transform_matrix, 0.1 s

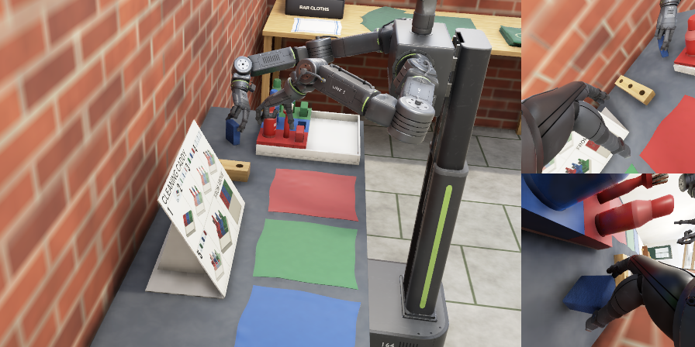R 630 4 69, 39 32 -86, -63 78 1, 81, tips 12 -7 104, 20 86 105, 6 86 105, -9 34 55, -18 33 50. L 450 347 252, 0 0 -100, -97 24 0, 81, tips 12 8 104, 20 -86 105, 5 -86 106, -9 -34 56, -18 -33 50. Base. Camera 292 1920 996, 11 -86 -50, -99 -15 4
right matrix: -0.674 -0.628 0.389 0.630 -0.539 0.778 0.322 0.004 -0.505 0.008 -0.863 0.069; gripper: 0.081; thumb: 0.012 -0.007 0.104; index: 0.020 0.086 0.105; middle: 0.006 0.086 0.105; ring: -0.009 0.034 0.055; little: -0.018 0.033 0.050
left matrix: -0.238 -0.971 -0.004 0.450 -0.971 0.238 0.000 0.347 0.001 0.004 -1.000 0.252; gripper: 0.081; thumb: 0.012 0.008 0.104; index: 0.020 -0.086 0.105; middle: 0.005 -0.086 0.106; ring: -0.009 -0.034 0.056; little: -0.018 -0.033 0.050
base: 0.000 0.000 0.000

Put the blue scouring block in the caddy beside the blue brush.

right matrix: -0.674 -0.628 0.389 0.630 -0.539 0.778 0.322 0.004 -0.505 0.007 -0.863 0.069; gripper: 0.070; thumb: 0.013 0.000 0.104; index: 0.020 0.081 0.105; middle: 0.005 0.080 0.105
left gripper: 0.080; index: 0.020 -0.086 0.106; middle: 0.005 -0.087 0.106; ring: -0.009 -0.033 0.055; little: -0.018 -0.033 0.049
